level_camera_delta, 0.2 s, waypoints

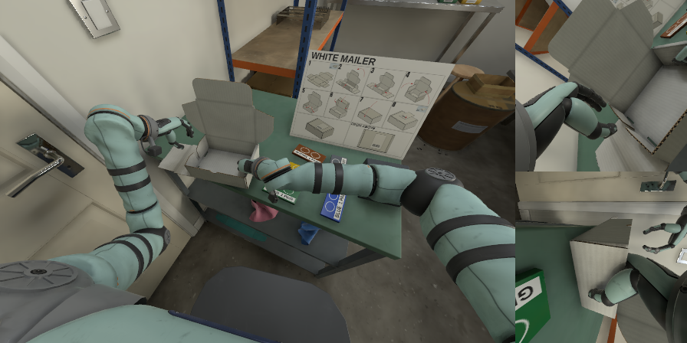R -35 466 368, 14 70 70, -97 -3 22, 4, tips 13 26 104, 17 43 105, 4 43 105. L -240 375 401, 10 97 21, -44 23 -87, 34, tips 13 -16 104, 18 -62 105, 4 -63 105. Base. Camera 501, -3 81 59, 100 3 0

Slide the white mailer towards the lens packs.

R501500500500500500496t501516494i500490495m500493496 L501500500500500500501t500500500i499500499m500500500 B505469513
